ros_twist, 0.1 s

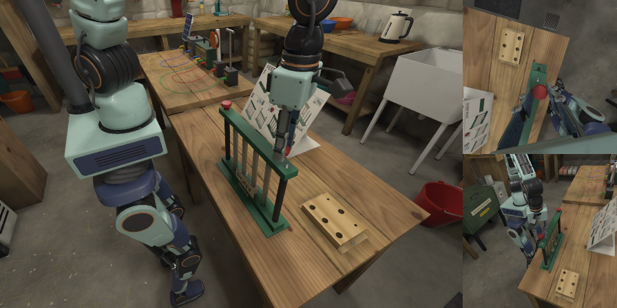R 328 -310 315, -1 0 -100, -87 -50 1, 34. Base. Camera 52 -593 621, 34 68 -65, 89 -46 -1

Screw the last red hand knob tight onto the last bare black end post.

twist: {linear: {x: 0.028, y: -0.046, z: -0.016}, angular: {x: 0.00, y: 0.00, z: 0.00}}
gripper: {position: 0.024}
cmd_vel: {linear: {x: 0.000, y: 0.000}, angular: {z: 0.00}}
